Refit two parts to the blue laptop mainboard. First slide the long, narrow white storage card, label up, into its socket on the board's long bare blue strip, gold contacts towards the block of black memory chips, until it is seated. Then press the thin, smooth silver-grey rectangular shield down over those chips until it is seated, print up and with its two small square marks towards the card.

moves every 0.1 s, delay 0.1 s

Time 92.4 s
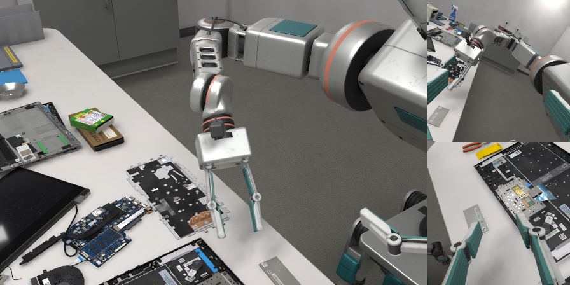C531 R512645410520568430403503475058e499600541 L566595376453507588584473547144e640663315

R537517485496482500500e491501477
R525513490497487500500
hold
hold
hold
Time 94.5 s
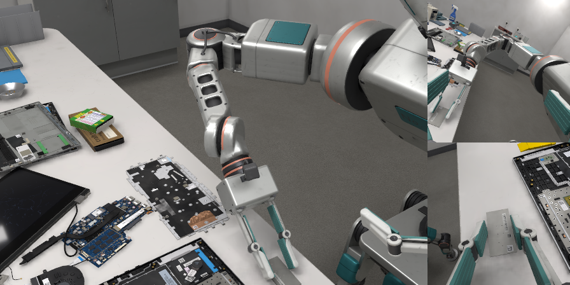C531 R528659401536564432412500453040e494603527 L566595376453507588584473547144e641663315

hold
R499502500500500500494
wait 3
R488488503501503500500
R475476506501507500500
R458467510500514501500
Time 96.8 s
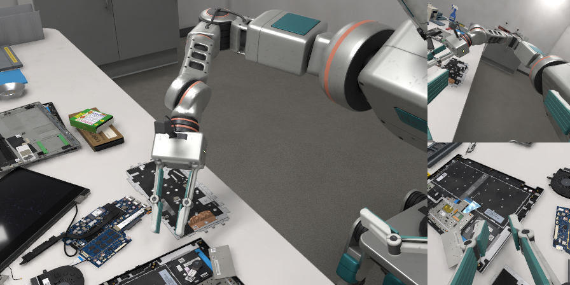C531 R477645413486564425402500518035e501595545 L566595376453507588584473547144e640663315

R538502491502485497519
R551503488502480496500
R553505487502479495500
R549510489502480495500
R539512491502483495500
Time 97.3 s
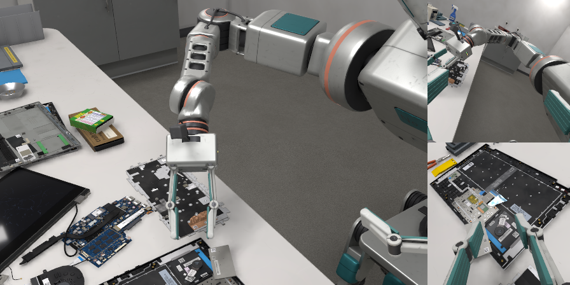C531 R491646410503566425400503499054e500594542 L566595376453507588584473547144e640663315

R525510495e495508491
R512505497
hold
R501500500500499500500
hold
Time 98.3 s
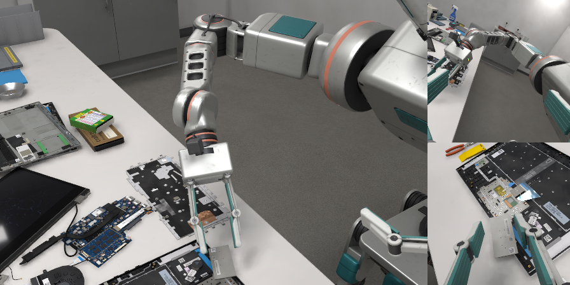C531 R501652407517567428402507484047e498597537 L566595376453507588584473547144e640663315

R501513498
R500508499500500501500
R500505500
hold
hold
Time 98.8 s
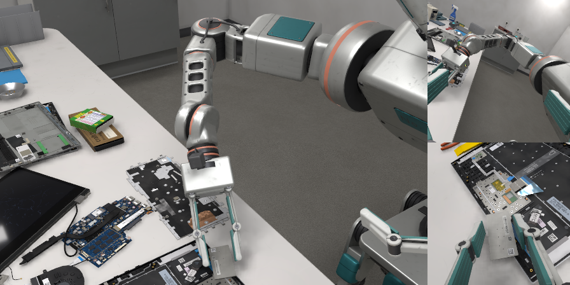C531 R502657406516567427402507484048e497599536 L566596376453507588584473547144e640663315

hold
hold
R500500500500500500487
hold
hold
hold
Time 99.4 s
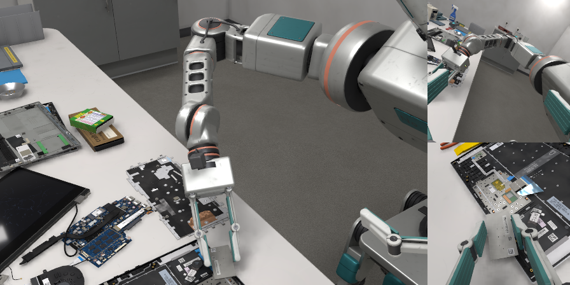C531 R502657406516567427402506484040e497599536 L566596376453507588584473547144e640663315

hold
hold
R500500500500500500494
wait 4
R500501499
hold
hold
hold
R488489503500503500500
R476479506500506500500
R460473510500512501500e506491512
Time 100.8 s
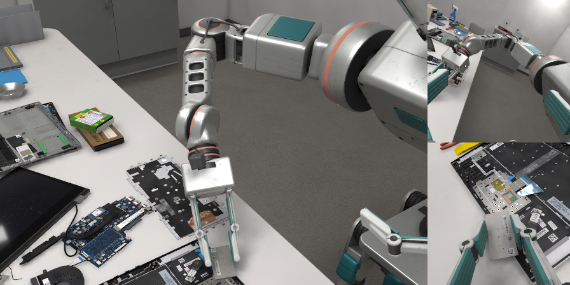C531 R501657406516567427401507484039e497599536 L566596376453507588584473547144e640663315

R450475513500518502500e507492514
R443483514500522502500
R439489516499525502500
R438494516499525503500
R437497517499525503500
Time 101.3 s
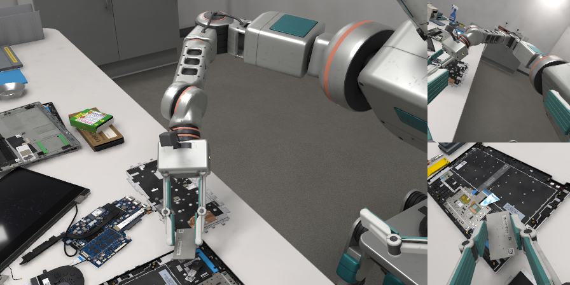C531 R482649410498567426400505507039e499595541 L566596376453507588584473547144e640663315

R438501517500525503500
R438505517500525503500
R440509516500525503500e498505497
R443513515500525503500
R449516514499522502500
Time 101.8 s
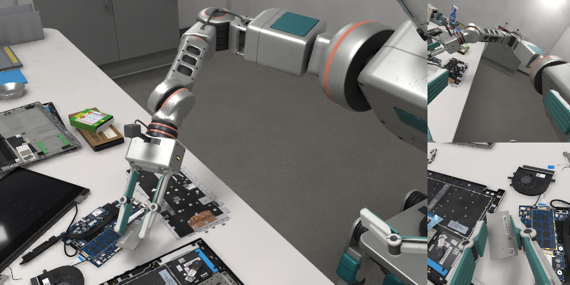C531 R457649417471566431409502540039e500594542 L566595376453507588584473547144e640663315

R457516512499519502500
R472513508500513502500
hold
R495503501500503501500
hold
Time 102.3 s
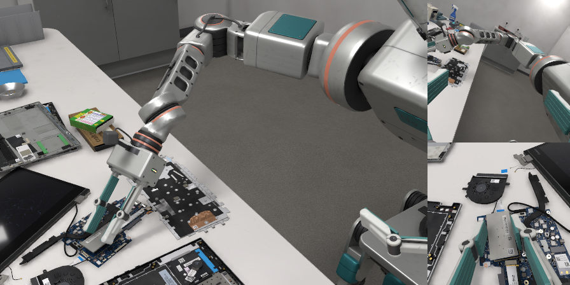C531 R442655421454564439421500561039e499597539 L566596376453507588584473547144e640663315

hold
hold
R500504501
R500507501
R500509501
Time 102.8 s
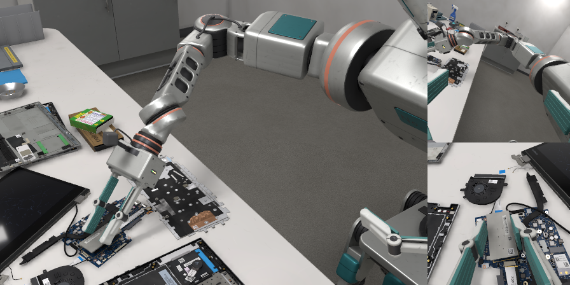C531 R441655421453564439421500561039e498597539 L566595376453507588584473547144e640663315

R500508501
R500506500
R500504500501500500510
R500502500501500500506
R500501500
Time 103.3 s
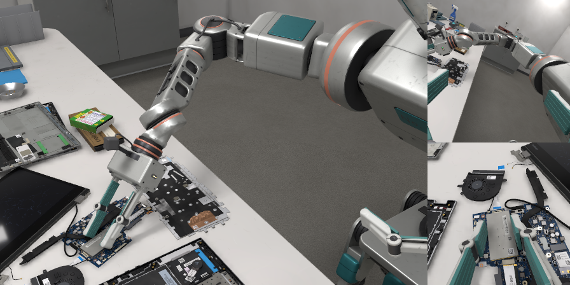C531 R441658421453564440421500561039e498599539 L566596376453507588584473547144e640663315

hold
hold
hold
hold
hold
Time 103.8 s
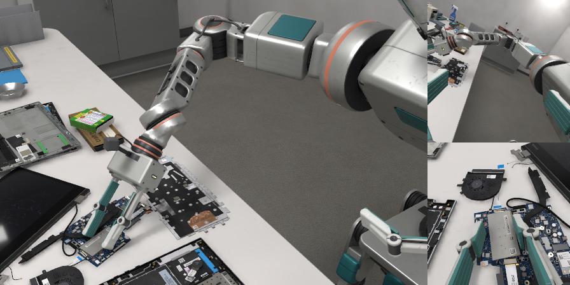C531 R441658421453565440421499561046e498598539 L566596376453507588584473547144e640663315

R500499500
R500496500
R500493500500500500460
R501492501500500500460
R501494502499500500460
R501497502499500499468
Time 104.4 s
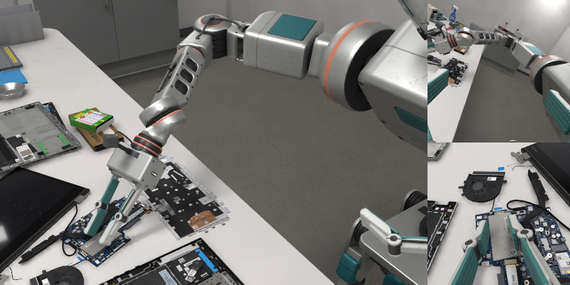C531 R441656421453565440421499561020e498598539 L566595376453507588584473547144e640663315

R500500501
R500503500500500500500
R500506499
R500507500
R500507500
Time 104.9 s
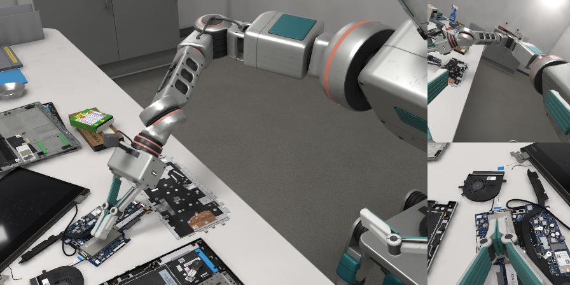C531 R442657422453564440421500561000e499598540 L566596376453507588584473547144e640663315

hold
R500503500
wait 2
R500504500
R500507500
R500509500
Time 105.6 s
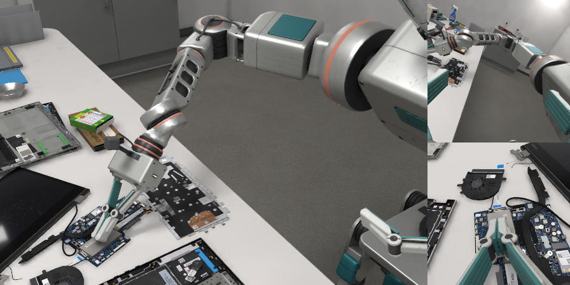C531 R442658422453564439421500561000e499598540 L566596376453507588584473547144e640663315

R500512500
R500513500
R500515500
R500516500
R500515500
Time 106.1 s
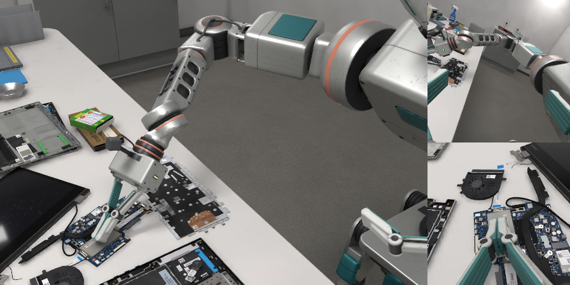C531 R442658422452563439421499561000e499599540 L566596376453507588584473547144e641663315

R500511500
R500506500
R500503500
R500501500
hold
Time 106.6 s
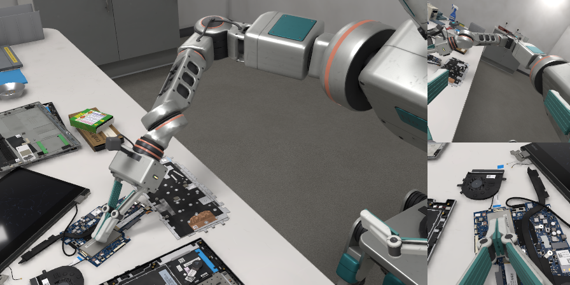C531 R441658422452563439421500561000e499599540 L566596376453507588584473547144e641663315

hold
hold
hold
hold
hold
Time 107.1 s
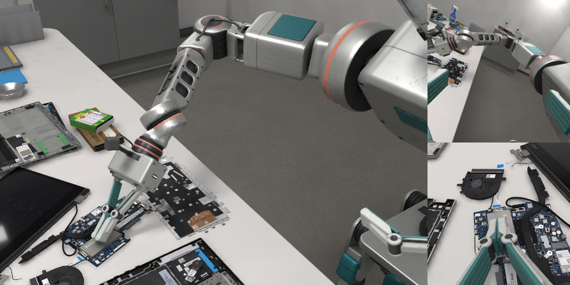C531 R441658422453564439421500561000e499598540 L566595376453507588584473547144e640663315

R501487500500500499510e501497502
R502472501500500499530
R508459504500500500500
R516454508500500500536
R527456514
R534459519500500500540
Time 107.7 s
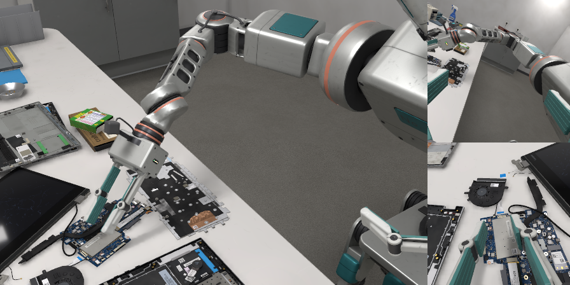C531 R444648423453564439421500561050e500595542 L566595376453507588584473547144e640663315

R539461522
R539464522
R529474516
hold
hold
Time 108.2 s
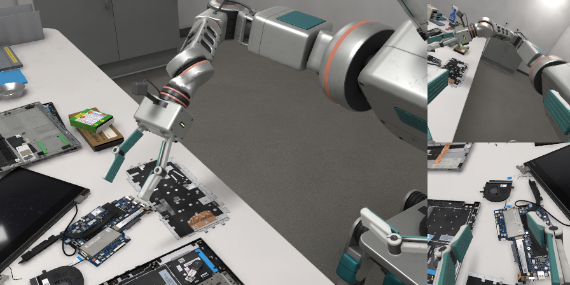C531 R457632431452564439421500562090e507590553 L566595376453507588584473547144e640663315

R501500501
hold
hold
hold
hold
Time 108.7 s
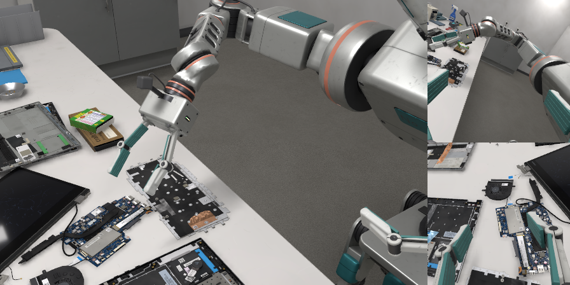C531 R459631432453564439421500561090e507590554 L566595376453507588584473547144e640663315

hold
hold
hold
hold
hold
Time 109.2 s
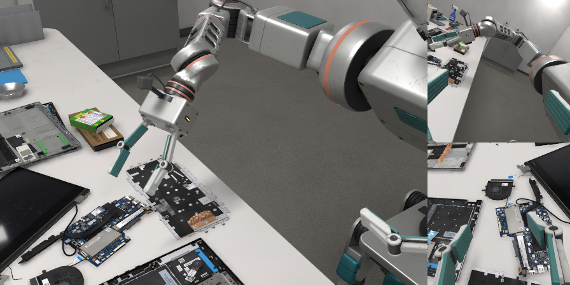C531 R459631432453564439421500561090e507590554 L566595376453507588584473547144e640663315

hold
hold
hold
hold
hold
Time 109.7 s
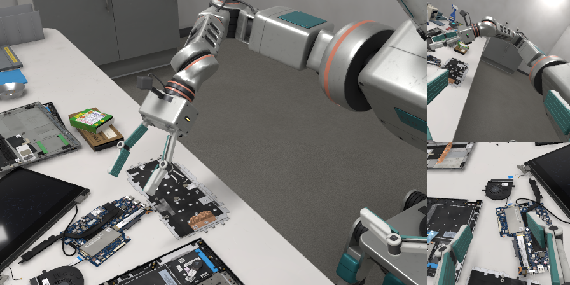C531 R459631432453564439421500561090e507590554 L566595376453507588584473547144e640663315

done
